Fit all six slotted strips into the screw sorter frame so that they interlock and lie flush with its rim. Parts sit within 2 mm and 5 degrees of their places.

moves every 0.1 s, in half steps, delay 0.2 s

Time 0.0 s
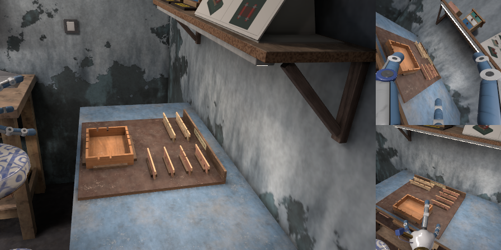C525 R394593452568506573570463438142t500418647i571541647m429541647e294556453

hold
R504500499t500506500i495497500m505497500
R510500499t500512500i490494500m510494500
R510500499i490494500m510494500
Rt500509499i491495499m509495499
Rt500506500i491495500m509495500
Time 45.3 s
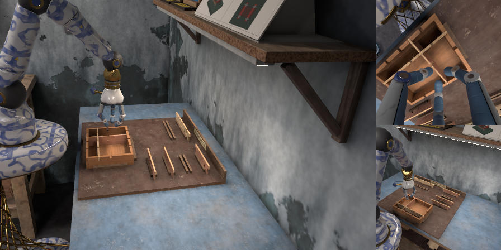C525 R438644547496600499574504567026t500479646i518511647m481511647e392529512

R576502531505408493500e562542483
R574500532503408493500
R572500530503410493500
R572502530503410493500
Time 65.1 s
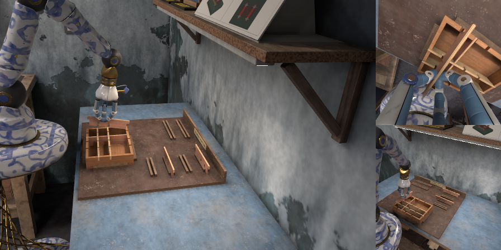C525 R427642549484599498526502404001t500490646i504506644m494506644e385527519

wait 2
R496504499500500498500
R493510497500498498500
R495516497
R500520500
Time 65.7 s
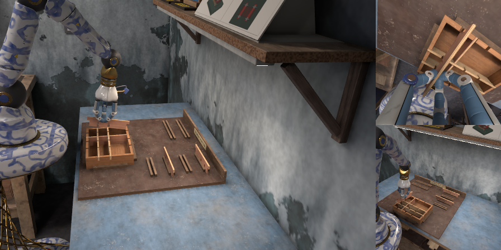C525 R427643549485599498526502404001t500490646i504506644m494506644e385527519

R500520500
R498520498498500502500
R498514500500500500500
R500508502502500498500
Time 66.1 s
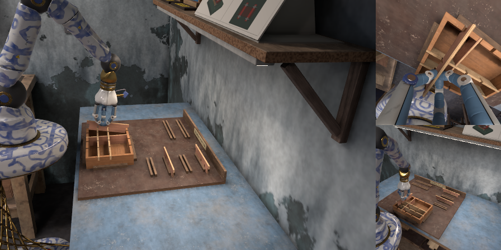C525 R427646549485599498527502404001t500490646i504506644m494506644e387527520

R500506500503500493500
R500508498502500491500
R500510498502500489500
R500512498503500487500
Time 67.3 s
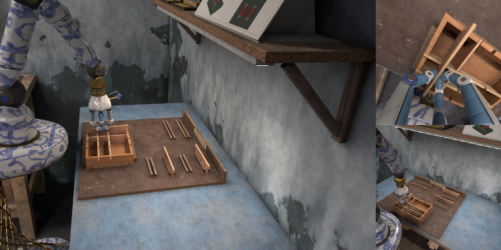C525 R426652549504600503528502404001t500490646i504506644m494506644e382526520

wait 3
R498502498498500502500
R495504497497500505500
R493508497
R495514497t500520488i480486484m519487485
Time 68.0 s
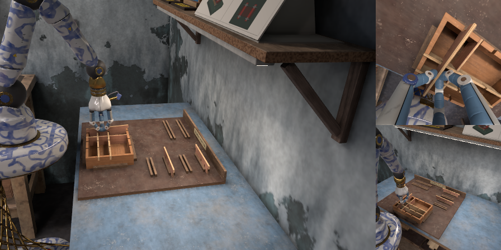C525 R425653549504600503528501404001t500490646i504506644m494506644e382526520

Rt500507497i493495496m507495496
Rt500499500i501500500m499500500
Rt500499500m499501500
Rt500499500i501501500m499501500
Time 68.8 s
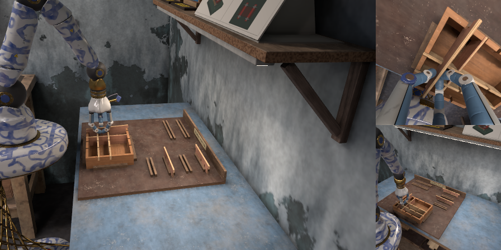C525 R425654548502600502528501404007t500486647i507507645m492507644e384526521

Rt500496500
Ri504501501m494502502
Ri502500500m493502502
Rm492502502
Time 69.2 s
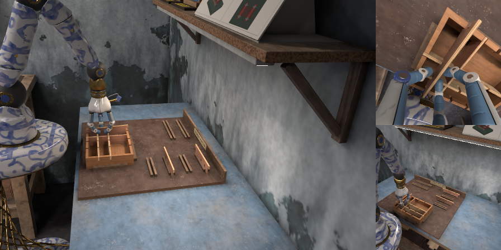C525 R425654548502600502528501404022t500478646i516510646m487509645e384526521

Ri501500500m492502503
Rm491502503
hold
Rm490503503
Rm490503504
Rm489503504
hold
Rm488503504
R498500498
R496482499m487503504
R498462498m487504504
R502448502m499501500
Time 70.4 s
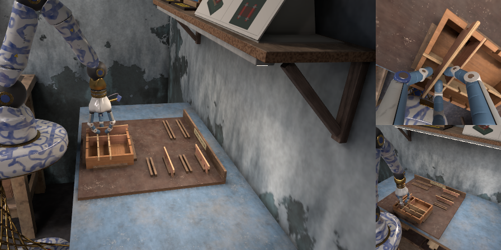C525 R425654548502600502528501404024t500479646i518510646m484510646e384526521

R509448506502500502500m507499498
R525468513m509498497
R541488520503500504500
R550498526505502505500m503499499
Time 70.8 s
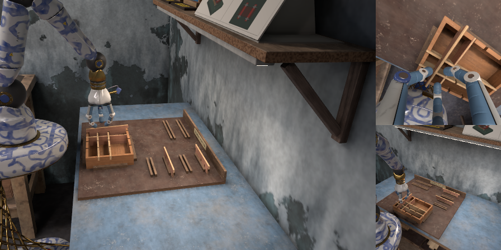C525 R425645549502600502528501404030t500479646i518510646m475512648e376524518

R548502527507502505500
R534508517
R520514510
R507518505
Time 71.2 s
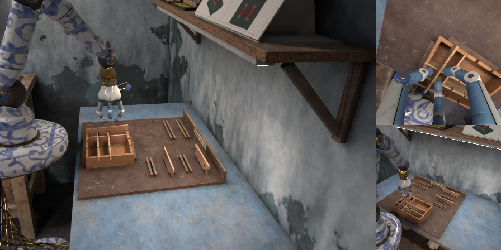C525 R433643553499600505527505404026t500479646i518510646m481511646e384526519

R502520502
R500522500
R500524498
R498526498
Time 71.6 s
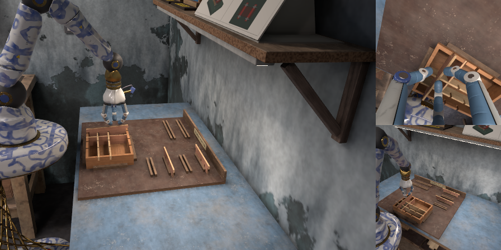C525 R437646555499600506527506404026t500479646i518510646m481511646e388528521

R498534500i502502502
R498540500i502504503m501502502
R496548503i502505505
Ri503507506m501505504
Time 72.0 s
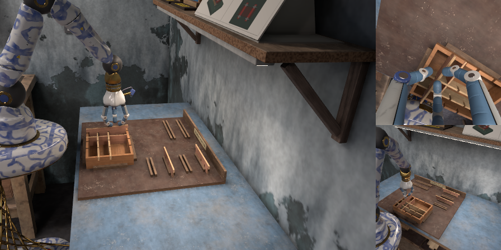C525 R438648555500600506527506404024t500479646i517507643m481508644e390528522

R499542504i507510509m496506508
R506500501500500500500t500498501i515515511m488510511
Rt500498500i516517509m486515509
Rt500498500i515517506m488514505
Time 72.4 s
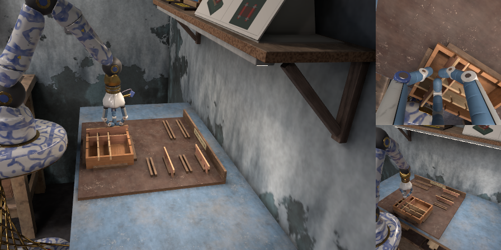C525 R437652556500600506527505404013t500479646i512501642m489502641e392530523

Ri512516504m490514504
Ri512517503m490515503
R501504494i511517503
R501502494i510517502m491514502
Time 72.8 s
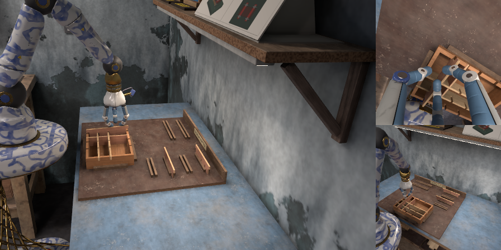C525 R438649556501600505527505404027t500477646i519507647m481508647e390529522

R501502494i510516502m491513502
R501502494
R501502494i508514501
Ri507513501m495509501
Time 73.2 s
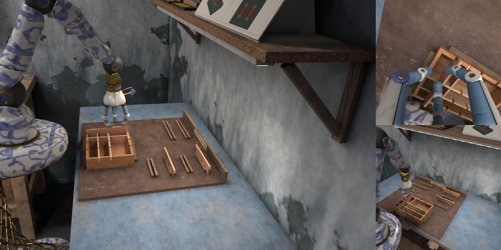C525 R438649556500600506527505404032t500476646i522512648m479512648e390529522

Ri506512501
Ri505510501m497507500
Ri504509501m498506500
Ri503508502m498504500
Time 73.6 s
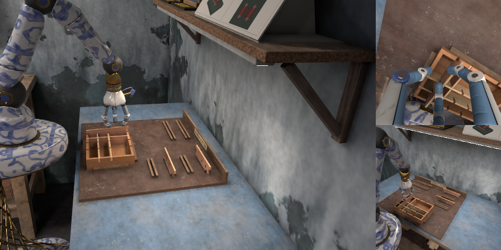C525 R438649556500600506527505404037t500476646i524515647m476515648e390529522

Ri503507502m499503500
Ri502506502m500502500
Rm501501500
Ri501505501m502500500
R499498494t500503500i497499500m503497499
R492484489i495496499m505495499
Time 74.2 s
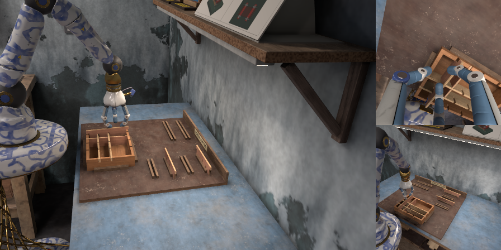C525 R438649556501600506527505404038t500476646i523516648m476516647e390529522

R484474483498500502500t500501500i497497499m502496499
R469482470496500501500t500506498i491493496m509493497
R459494461496500501500t500511495i485490492m514491493
R457500458496500501500t500499500i500499500m499500500
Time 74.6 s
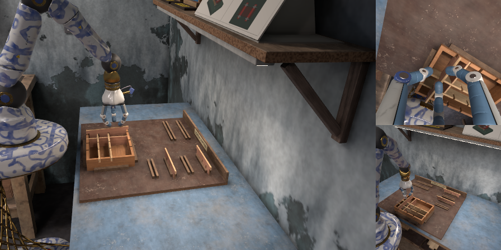C525 R436646554500600505527505404030t500479646i520513647m480513647e387527521

R464506463496500501500t500495502i504502502m496502502
R479516478t500493503
R492526491498500502500
R497530496
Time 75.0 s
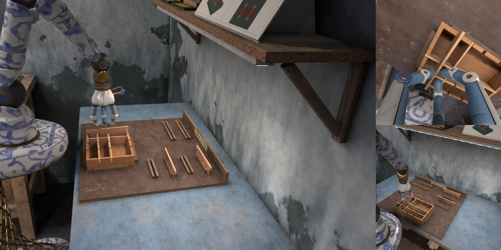C525 R428646546500600503527502404020t500481645i515509645m484509645e379524518

R498526498
R498514500
hold
hold
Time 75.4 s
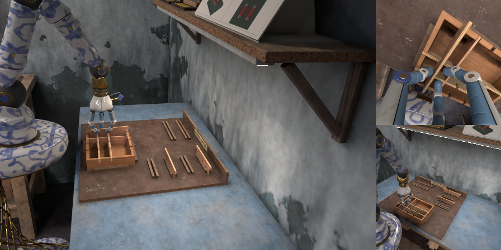C525 R427652544499600502527502404026t500479646i518510646m482510646e383526519

Rt500504500i498499500m503499500
Rt500505500i497498500m504498500
hold
Rt500505500i497498500m504498500
Rt500505500i497498500m504498500
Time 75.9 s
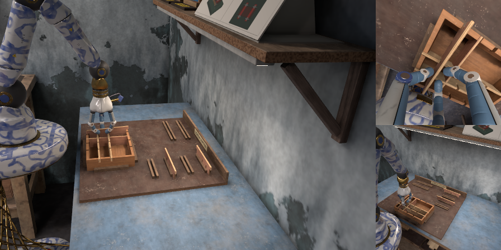C525 R426652545499600502527502404022t500482646i517510646m483510646e383526519

Rt500499500i497498500m504498500
Rt500499499i497498500m504498500
Rt500498499i496498500m504498500
Rm504497500
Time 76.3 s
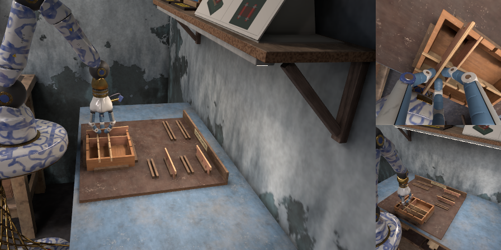C525 R426652545499600502527502404013t500485647i513507646m488507646e383526519

Ri496498500m504497500
Rt500499500i496498500m504497500
Ri496498500m504497500
Ri496498500m504498500
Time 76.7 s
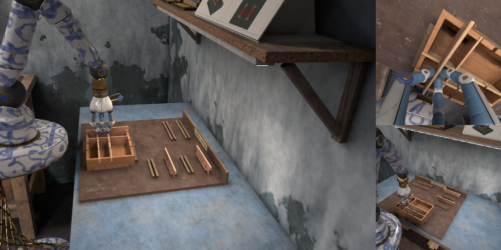C525 R426652545499600502527502404009t500483646i510506646m492505647e383526519

Ri496498500
Rt500508497i490495494m511494493
Rt500500501i498499499m503499499
Rt500501500i496498498m505498498
Rt500510495i483491490m517491489
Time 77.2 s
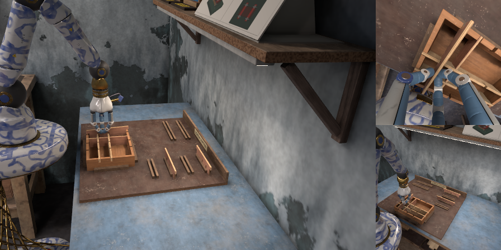C525 R426652544499600502527502404005t500483646i507503647m494503648e383526519

Rt500520489i472485478m528484477
Rt500524485i468482471m533482469
hold
Rt500523486i468483472
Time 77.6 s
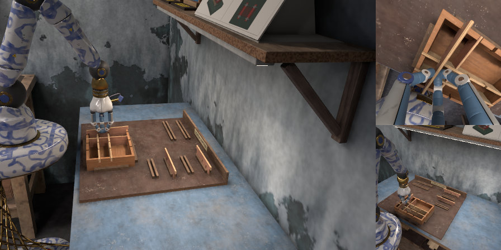C525 R426652544499600502527502404002t500485646i506502647m495502647e383526519

hold
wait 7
R498498500
R496496501
R496496501
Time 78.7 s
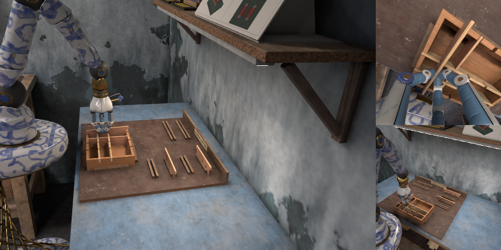C525 R426652544499600502527502404000t500485645i505501646m496501647e383526519

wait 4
R496498499
R494498499
R494498499
hold
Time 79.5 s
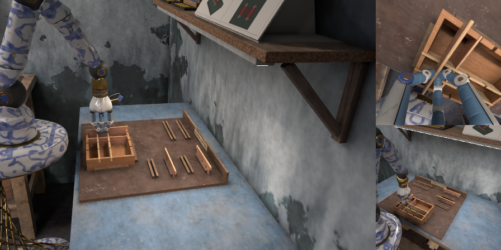C525 R426652544499600502527502404000t500485645i505501646m496501647e383526519

hold
hold
hold
R498500500499500504500
R498502500497500507500
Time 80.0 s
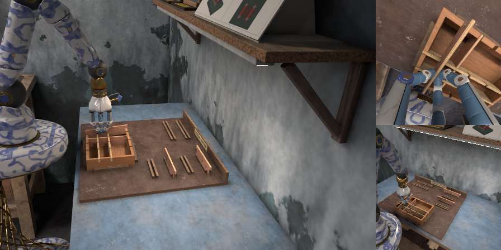C525 R425652544499600502527502404000t500485645i505501646m496501647e382526519

R500504500498500509500
R500506500500500508500
R500508500
hold
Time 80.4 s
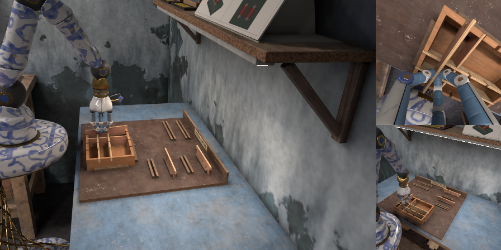C525 R425652544495600501527502404000t500485645i505501646m496501647e384526519

R496504501
R496504501498500500500
hold
hold
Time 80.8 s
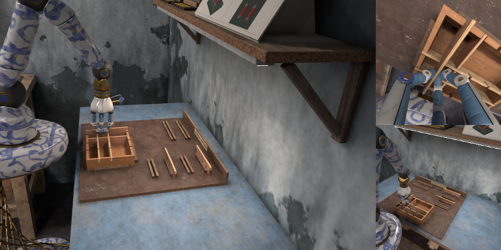C525 R426653544494600501527502404000t500486645i505501646m496502647e386527520

hold
hold
R498504500496500503500
R498508500
R496512501t500517491i475487480m526486479
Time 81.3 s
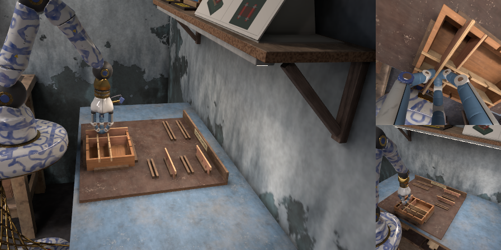C525 R426653544494600500527502404000t500486645i505501646m496502647e386527520

Rt500506497i491495494m510495494
Rt500499500i501500500m499500500
Rt500499500i501500500m499500500
Rt500498500i501500499m498500499
